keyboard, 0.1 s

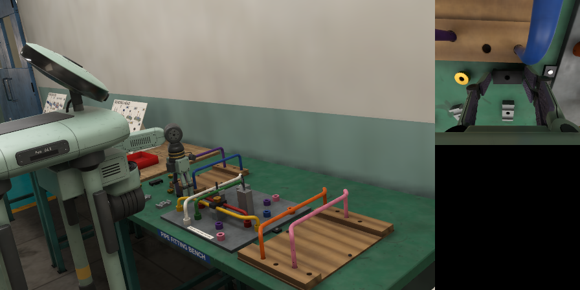R -225 637 1652, 0 100 0, 65 0 -76, 64. Base. Camera 652, -4 27 96, 99 13 0

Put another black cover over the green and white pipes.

> x40
